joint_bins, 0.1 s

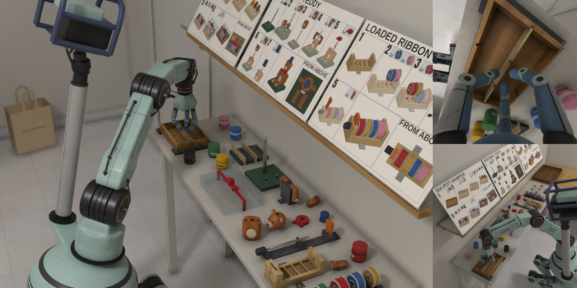R joints -44 30 64 -9 74 52, 459 406 51, 0 3 -100, 99 -10 0, 21, tips 0 -19 147, 16 9 147, -16 9 147. Torso joints 13. Base. Camera -404 -1370 1065, 43 76 -48, 87 -49 0

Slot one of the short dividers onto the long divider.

133 113 149 126 110 125 38 128 128 128 128 128 128 128 128 128 128 128 128 128
